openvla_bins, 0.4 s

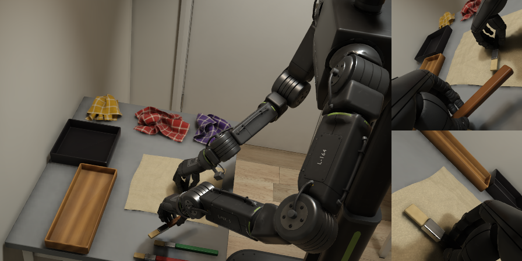R -30 177 1505, -10 77 63, -99 -14 1, 12, tips 13 28 104, 18 52 105, 3 52 104, -10 52 102, -24 50 92. L -52 241 1315, -10 77 63, 60 55 -58, 12, tips 12 -29 104, 17 -54 105, 3 -53 105, -11 -52 102, -23 -52 92. Base. Camera 1111, 11 -77 -63

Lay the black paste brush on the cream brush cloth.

128 130 130 128 128 128 0 128 128 128 128 128 128 128 128 128 128 128 128 128 128 128 128 128 128 128 128 128 0 128 128 128 128 128 128 128 128 128 128 128 128 128 128 128 128 128 128
